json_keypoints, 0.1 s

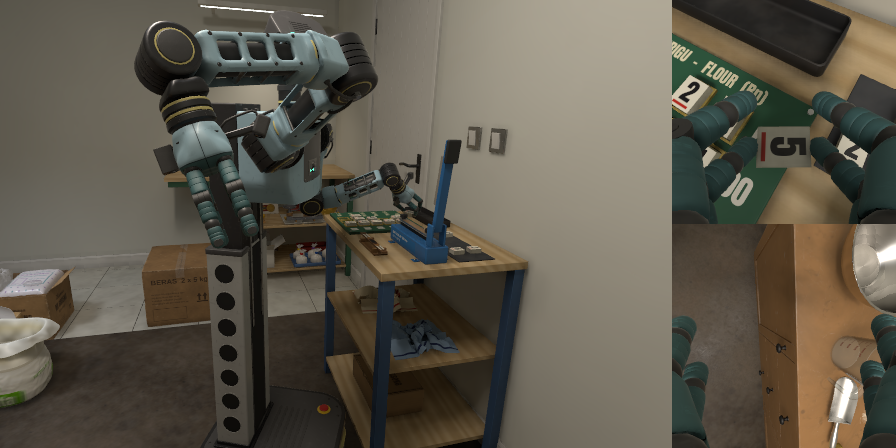R 165 -655 320, 40 -14 -91, 38 -88 30, 112, tips 19 -66 131, 19 66 131, -19 66 131, -19 -66 131. L 403 527 96, 40 62 -67, 82 -57 -4, 36, tips 19 26 131, 19 -26 131, -19 -27 131, -19 27 131. Base. Camera 369 -1118 468, -16 95 -27, 99 17 2
{"right": {"points": [116.9, -638.5, 429.0, 140.0, -596.9, 300.7, 189.4, -712.6, 339.7], "thumb": [18.6, -65.9, 131.2], "index": [18.6, 65.7, 131.2], "middle": [-18.6, 65.7, 131.2], "ring": [-18.6, -65.7, 131.2]}, "left": {"points": [354.9, 452.2, 176.7, 425.7, 510.9, 94.8, 380.1, 542.6, 97.1], "thumb": [18.6, 26.0, 131.0], "index": [18.6, -25.8, 131.3], "middle": [-18.6, -26.5, 130.9], "ring": [-18.6, 26.6, 131.3]}, "base": [0.0, 0.0, 0.000]}

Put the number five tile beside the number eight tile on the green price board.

{"right": {"points": [116.7, -638.4, 429.0, 140.0, -596.8, 300.7, 189.4, -712.5, 339.8]}, "left": {"points": [348.6, 470.6, 173.4, 395.3, 549.9, 91.5, 342.0, 565.3, 94.9], "thumb": [18.6, 26.0, 131.5], "index": [18.6, -26.0, 131.4], "middle": [-18.6, -22.1, 130.5], "ring": [-18.6, 23.1, 130.0]}, "base": [-0.1, 0.1, 0.000]}
